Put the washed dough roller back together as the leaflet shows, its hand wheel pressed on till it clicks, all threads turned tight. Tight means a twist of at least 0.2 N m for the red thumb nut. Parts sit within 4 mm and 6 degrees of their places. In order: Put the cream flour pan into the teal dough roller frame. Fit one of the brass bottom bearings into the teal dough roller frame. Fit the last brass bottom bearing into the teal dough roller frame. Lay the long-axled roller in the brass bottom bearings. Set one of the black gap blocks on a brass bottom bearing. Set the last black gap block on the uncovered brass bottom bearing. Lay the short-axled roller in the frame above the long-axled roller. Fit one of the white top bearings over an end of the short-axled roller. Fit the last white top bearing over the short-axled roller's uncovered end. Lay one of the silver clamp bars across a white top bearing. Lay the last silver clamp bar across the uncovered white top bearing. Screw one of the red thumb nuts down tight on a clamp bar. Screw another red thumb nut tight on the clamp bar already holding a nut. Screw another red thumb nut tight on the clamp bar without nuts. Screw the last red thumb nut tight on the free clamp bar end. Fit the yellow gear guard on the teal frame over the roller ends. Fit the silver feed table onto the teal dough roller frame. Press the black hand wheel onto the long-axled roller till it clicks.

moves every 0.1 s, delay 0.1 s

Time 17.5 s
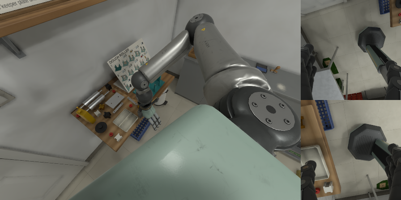C557 R495657318506600496578493438126t500425645i523574647m500574647r477574647e545548356 L369549211501600500580499559126t500576645i523426647m500426647r477426647e422481156 E464556

B543538517
B538534516
B533528514
B527523511
B520517508
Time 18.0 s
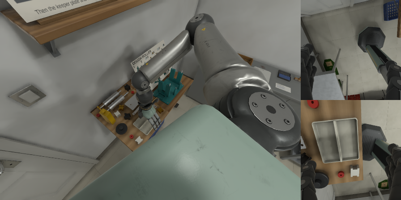C557 R496657318506600496578492438126t500425645i523574647m500574647r477574647e546548356 L370549211501600500580499559126t500576645i523426647m500426647r477426647e423481156 E464556

B513511505
B506505502
hold
hold
hold
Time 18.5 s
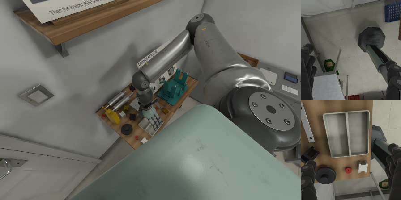C557 R496657318506600496578493438126t500425645i523574647m500574647r477574647e545548356 L370548211501600500581499559126t500576645i523426647m500426647r477426647e422481156 E464556

hold
hold
hold
hold
hold
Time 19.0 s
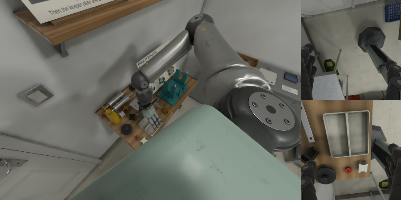C557 R495657318506600496578493438126t500425645i523574647m500574647r477574647e545548356 L369549211501600499581499559126t500576645i523426647m500426647r477426647e421481156 E464556

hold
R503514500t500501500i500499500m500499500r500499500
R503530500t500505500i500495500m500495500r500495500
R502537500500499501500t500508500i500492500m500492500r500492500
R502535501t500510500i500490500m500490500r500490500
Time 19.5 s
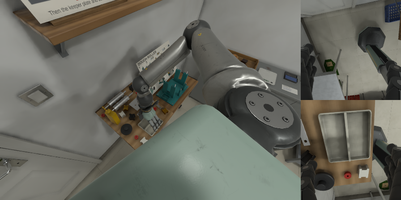C556 R495666318506600495578493438125t500428645i523570647m500570647r477570647e543553357 L369548211501600500580499559126t500576645i523426647m500426647r477426647e421481157 E464556

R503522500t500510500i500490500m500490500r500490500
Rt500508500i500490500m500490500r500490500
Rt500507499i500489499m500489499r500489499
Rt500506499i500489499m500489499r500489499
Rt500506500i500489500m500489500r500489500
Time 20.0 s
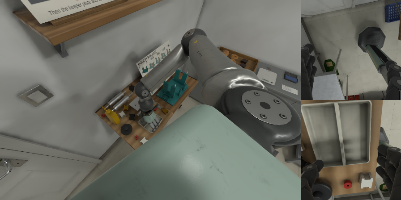C556 R496674318505600496579493439096t500440645i523554647m500554647r477554647e543559356 L369548211501600500580499559126t500576645i523426647m500426647r477426647e421481156 E464556

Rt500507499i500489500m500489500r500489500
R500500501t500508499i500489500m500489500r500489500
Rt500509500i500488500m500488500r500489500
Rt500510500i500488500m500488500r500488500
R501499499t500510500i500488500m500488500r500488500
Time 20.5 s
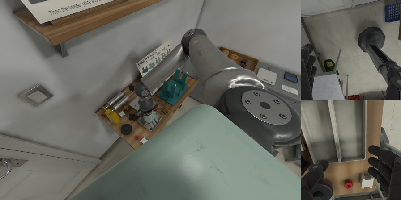C557 R496674318505600496579493439070t500450645i523538646m500538646r477538646e543559356 L369548211501600500580499559126t500576645i523426647m500426647r477426647e421481156 E464556

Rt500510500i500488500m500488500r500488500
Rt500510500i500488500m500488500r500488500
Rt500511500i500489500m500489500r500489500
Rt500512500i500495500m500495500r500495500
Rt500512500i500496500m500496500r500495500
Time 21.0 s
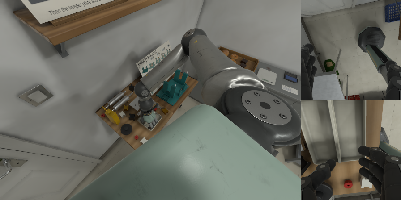C556 R496674318505600496579493439040t500464645i523521647m500521647r477521647e543559356 L369548211501600500580499559126t500576645i523426647m500426647r477426647e421481156 E464556

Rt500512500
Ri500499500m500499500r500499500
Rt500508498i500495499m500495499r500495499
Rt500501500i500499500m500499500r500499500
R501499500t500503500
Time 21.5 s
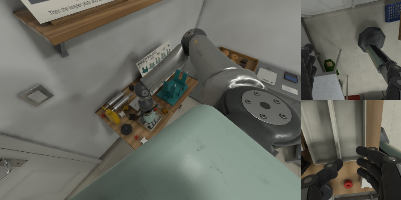C556 R496674318505600496579493439021t500478644i523517646m500517646r477516646e543559356 L369548211501600500580499559126t500576645i523426647m500426647r477426647e421481156 E464556

R500492505500499500500t500506498i500497499m500497499r500498499
R500485511500498500500t500518493i500491497m500491497r500492497
R500494518500496500500t500500501i500501500m500501500r500501500e504489501
R500509523500495500500t500497502
R500511518i500506502m500506502
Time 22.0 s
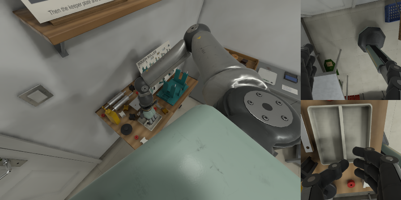C556 R495671325505600496581493442010t500486642i523514645m500514645r477514645e545555356 L369548211501600500580499559126t500576645i523426647m500426647r477426647e421480157 E464556

R501505507501499500500r500503501
R501501501501499500500
hold
hold
hold
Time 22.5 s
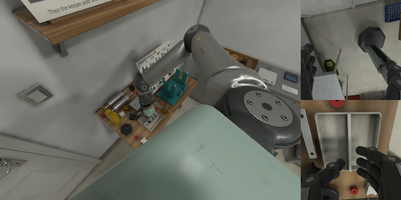C557 R495673328506600497583493444020t500481645i523518647m500518647r477518646e545556356 L369548211501600500580499559126t500576645i523426647m500426647r477426647e421480156 E464556

hold
R502509501500504500500e505512499
R503519503500506500500e507521498
R504521502499504500500e505518498
R502516501e499512498
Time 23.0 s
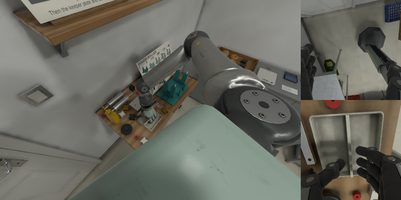C557 R496680329506600495579493439020t500481645i523518647m500518647r477518646e547563355 L369548211501600500581499559126t500576645i523426647m500426647r477426647e421481156 E464556

R501508500e498506499
hold
hold
hold
hold
hold
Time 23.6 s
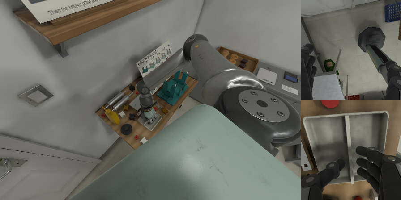C556 R496682329506600495579493439020t500481645i523518647m500518647r477518646e546564355 L369548211501600500580499559126t500576645i523426647m500426647r477426647e421481156 E464556

R501500499
hold
hold
R501499499
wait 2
Rt500503500i500497500m500497500r500497500
Rt500504500i500495500m500495500r500495500
Rt500504500m500495500
Rt500504500i500495500m500495500r500495500
Rt500504500i500495500m500495500r500495500
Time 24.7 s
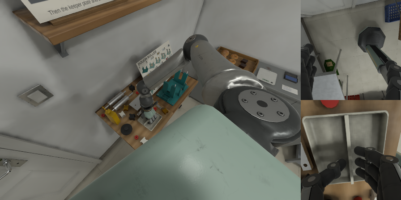C557 R496682329506600495579493439013t500483645i523514647m500514647r477514647e546564355 L369548211501600500580499559126t500576645i523426647m500426647r477426647e421481156 E464556

Rt500504500i500495500m500495500r500495500
Rt500504500i500495500m500495500r500495500
Rt500504500i500495500m500495500r500495500
Rt500501500i500499500m500499500r500499500
Rt500506497i500497498m500497498r500497498
Rt500512494i500494497m500494497r500495497
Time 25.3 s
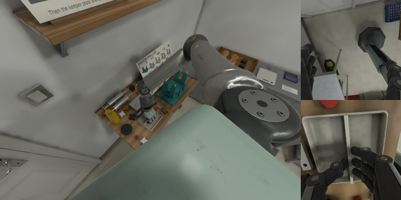C556 R496682329506600495579493439003t500487645i523508647m500508647r477508647e546564355 L369548211501600500580499559126t500576645i523426647m500426647r477426647e421481156 E464556

Rt500515492i500492496m500492496r500492496
hold
Ri500492497m500492497
Rt500514494
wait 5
R503490502
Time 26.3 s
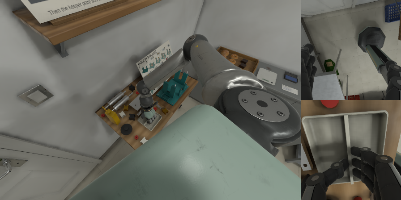C557 R496682329506600495579493439001t500489644i523508647m500508647r477508646e546564355 L369548211501600500580499559126t500576645i523426647m500426647r477426647e421481156 E464556

R505475506
R509464513
R514461522
R518462529500501500500
R519464531
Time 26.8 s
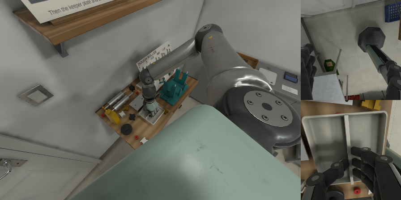C556 R502665338505600495579493439001t500489644i523508647m500508647r477508646e559553355 L369548211501600500580499559126t500576645i523426647m500426647r477426647e421481156 E464556

R520464533
R519466532e526479493
R519466532
R519466532
R520466533
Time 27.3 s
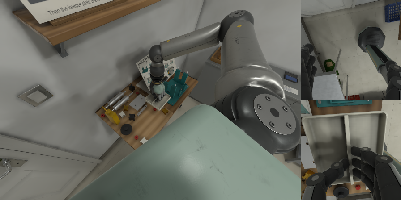C557 R511648355505600495579493439001t500489644i523508647m500508647r477508646e572544352 L369548211501600500580499559126t500576645i523426647m500426647r477426647e421481156 E464556

R521469534
R524475536
R527480538501501499500
R529487538e510495495
R531493540e505496497
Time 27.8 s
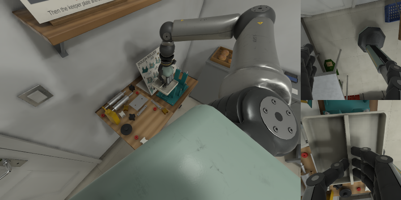C557 R524634375505600495578493438001t500489644i523508647m500508647r477508646e582540347 L369548211501600500580499559126t500576645i523426647m500426647r477426647e421481156 E464556

R533498539e504499498
R533500538e500500500
R530506536
R528517534
R522529525
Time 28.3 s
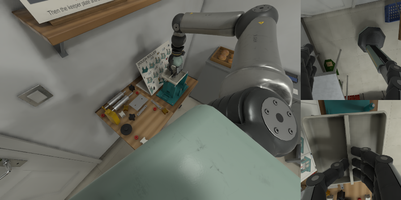C557 R541635397505600495578493438001t500489644i523508647m500508647r477508646e583540346 L369548211501600500580499559126t500576645i523426647m500426647r477426647e421481156 E464556

R513540514501501500500
R505541505
R502536500501500500500i500491496r500494498 L500500498
R500523499e495515503
R498510498
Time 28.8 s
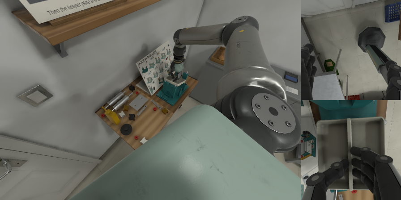C557 R546655403506600495578492438001t500489644i523505646m500508647r477507646e577548349 L369548211501600499580499559126t500576645i523426647m500426647r477426647e421481156 E464556

Rm500490495r500494498
hold
hold
R502499500502499500500
R506500503502497500500
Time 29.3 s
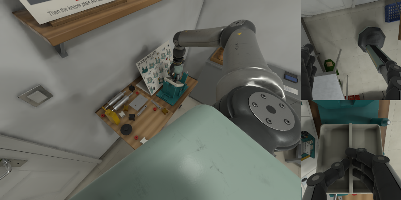C557 R547657403505600496578494438001t500490644i523499643m500508647r477506645e578550349 L369548211501600500580499559126t500576645i523426647m500426647r477426647e421481156 E464556

R508502504503497500500
R507504504505497499500
R505507503506496498500m500487494
R503510501506497498500
R502513500505498498500
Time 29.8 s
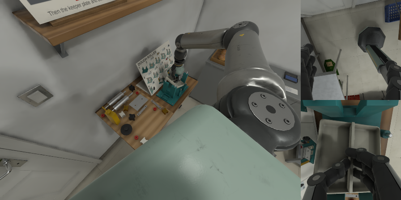C557 R550661406507600504582496443001t500491644i523499643m500510647r477506646e580551348 L369548211501600500580499559126t500576645i523426647m500426647r477426647e421481156 E464556

R501514500504499498500
R500514499
R500514499502500499500
R500512499502500499500
R500509498
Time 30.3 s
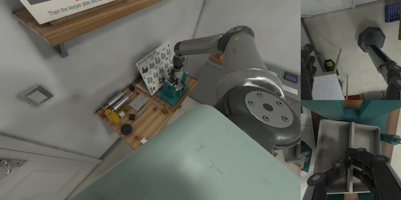C557 R550669406510599509583497444001t500491644i523499643m500510647r477506646e579555349 L369548211501600500580499559126t500576645i523426647m500426647r477426647e421481156 E464556

R500504498501500500500m500485494r500496499
hold
hold
hold
hold
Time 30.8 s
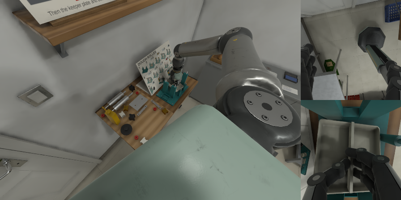C557 R550671406510599510583497444001t500491644i523499643m500510647r477506646e578556349 L369548211501600500580499559126t500576645i523426647m500426647r477426647e421481156 E464556

R499498498
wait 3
Ri500505500m500485493
Ri500504500
Ri500505500
Ri500506501m500487494
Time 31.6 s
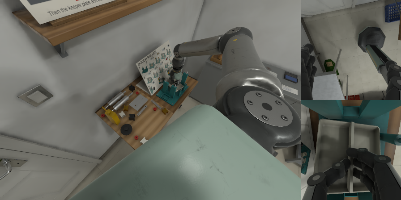C557 R550671406510599510583497444001t500491644i523502643m500510647r477506646e578556349 L369548211501600500580499559126t500576645i523426647m500426647r477426647e421481156 E464556

Ri500506501
Ri500507501
Ri500507501
hold
hold
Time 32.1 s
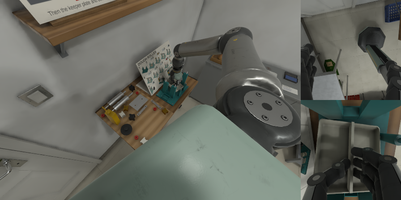C557 R550671406510599510583497444001t500491644i523511644m500510647r477506646e578556349 L369548211501600500580499559126t500576645i523426647m500426647r477426647e421481156 E464556

R500500498498500498500
R499502498497500496500
R498503498497500495500
R499504497497500495500
R499504497498500497500
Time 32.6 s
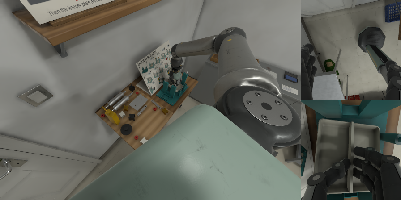C557 R550672406516599506582490444001t500491644i523513645m500510647r477506646e571557352 L369548211501600499580499559126t500576645i523426647m500426647r477426647e421481156 E464556

R498505496499500499500e494507501
R498505496e497509500
R499506496e497506500
R500507497499500501500
R500507497
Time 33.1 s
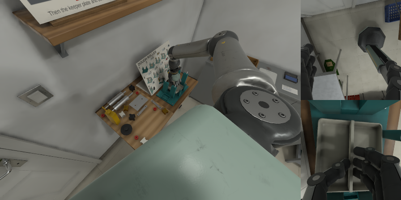C557 R549675404518598504582487444001t500491644i523513645m500509647r477507647e570560352 L369548211501600500580499559126t500576645i523426647m500426647r477426647e421481156 E464556

R500507498498500502500
R500507499
R501507499499500502500
R501506498498500502500
R501503499i500508502
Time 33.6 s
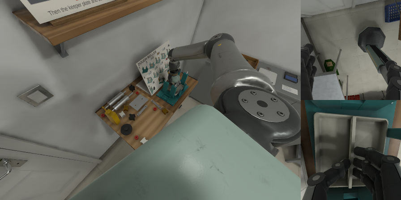C557 R548680404515599501583488445001t500491644i523514645m500509647r477507647e569562352 L369548211501600500580499559126t500576645i523426647m500426647r477426647e421481156 E464556

Ri500509502
Ri500509502
Ri500507501
Ri500507500
Ri500506500
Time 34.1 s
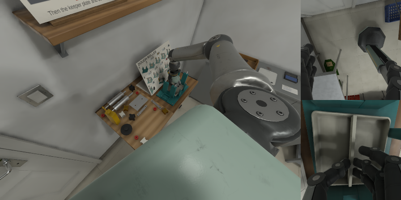C557 R548681404514599500583488445001t500491644i523524647m500509647r477507647e568563352 L369548211501600500580499559126t500576645i523426647m500426647r477426647e421481156 E464556

hold
hold
hold
R501500498501499499500
R500501498501498499500
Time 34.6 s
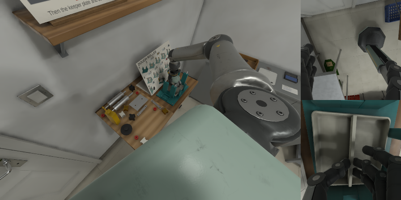C557 R548681404514599500583488445001t500491644i523529647m500509647r477507647e568563352 L369548211501600500580499559126t500576645i523426647m500426647r477426647e421481156 E464556

R499501499501497499500
R499501499501497499500
R499500499501498499500
hold
R500500499
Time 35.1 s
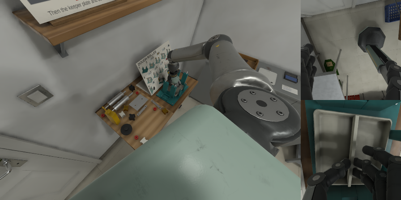C557 R548682404517599503585487449001t500491644i523529647m500510647r477507647e567563352 L369548211501600500580499559126t500576645i523426647m500426647r477426647e421481156 E464556

hold
Rt500497502i500498500m500499500r500499500
R500500499499500501500i500495500
R500500499498500502500t500497501
R500500499498500503500i500495500m500498499r500499500
R501499499498500502500i500495500
R501499500498500502500i500495500
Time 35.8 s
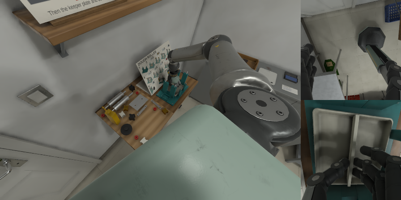C557 R548682404515599501585488449005t500488645i523525647m500511647r477507647e567563352 L369548211501600500580499559126t500576645i523426647m500426647r477426647e421481156 E464556

R500499500498500502500i500495500
R500499499498500502500i500495500
R500499499498500502500i500495500
Ri500495500
Ri500495500
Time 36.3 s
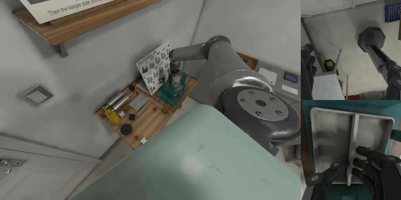C557 R548682404511599496585489449005t500488645i523518647m500510647r477507647e566564352 L369548211501600500580499559126t500576645i523426647m500426647r477426647e421481156 E464556

Ri500495500
Ri500499500r500498500
Rt500502499i500499499m500498499r500498499
Rt500501500i500500499m500499500r500499500
R500499499t500499500i500501500m500501500r500501500
Rr500502500
R501499499t500498500i500501500m500502500r500502500
Rt500498500i500502500r500502500
Rt500496500i500504500m500503500r500504500
Rt500493500i500506500m500507500r500508500
Rt500491500i500508500m500509500r500513500
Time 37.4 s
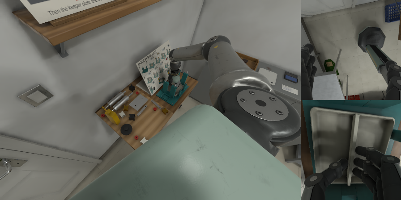C557 R548682404511599496586489449013t500484645i523519647m500514647r477511647e566564352 L369548211501600500580499559126t500576645i523426647m500426647r477426647e421481156 E464556

R501498499t500489500i500510500m500511500r500514500
R501495499t500488500i500511500m500511500r500514500
R501481498t500488500i500511499m500511499r500512499
R501464498i500507499
R501453498i500503500
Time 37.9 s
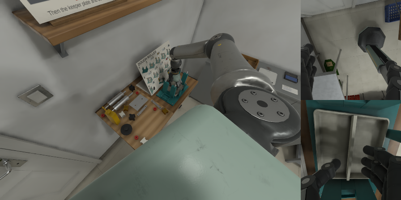C557 R549674404511599496586489449043t500469645i523533646m500529646r477529647e571559351 L369548211501600499580499559126t500576645i523426647m500426647r477426647e421481156 E464556

R501448498i500499500m500502500
R500448496i500498500r500501500
R498450492500502500500
R495458484501510500500
R491468474502520500500
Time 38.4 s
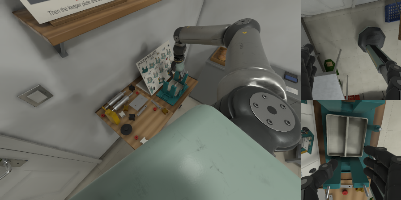C557 R548647400510599497582490444047t500467645i523532646m500531646r477531646e582548348 L369548211501600499580499559126t500576645i523426647m500426647r477426647e421481156 E464556

R487480465503529500500
R485491460503534501500e517498490
R484501456503536501500
R484508454503537501500
R485515459502537501500
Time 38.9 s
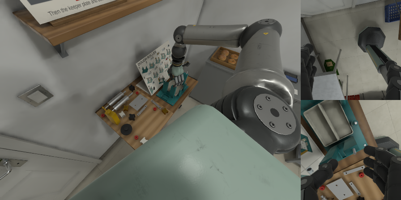C557 R540644379508600499533496406047t500467645i523532646m500531646r477531646e592548342 L369548211501600500580499559126t500576645i523426647m500426647r477426647e421481156 E464556

R487519464502537502500
R488525466502537502500
R489529468502537502500
R489532468502537502500
R489533469501537502500e494510504
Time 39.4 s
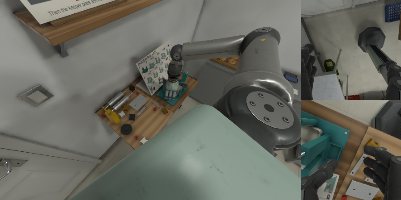C557 R533657363504600499471501404047t500467645i523532646m500531646r477531646e593552341 L369548211501600500580499559126t500576645i523426647m500426647r477426647e421481156 E464556

R490530472501537503500e492509504
R491526476501536503500
R492527478501527502500
R493526481500516501500
R496517487500508501500
